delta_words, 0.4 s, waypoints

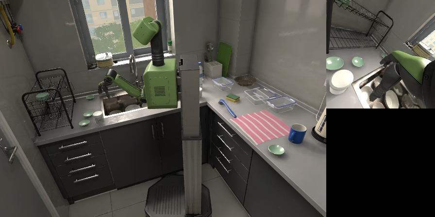R -507 693 1441, -10 99 9, -73 -14 67, 96, tips 15 -9 124, 24 103 125, 6 102 126, -10 40 66. Base. Camera 1710, -4 51 86, 100 8 0

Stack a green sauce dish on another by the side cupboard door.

R left 1 down 2 away 1 tipaway 0t500500500i500500500m500501500r500500500 B454499522
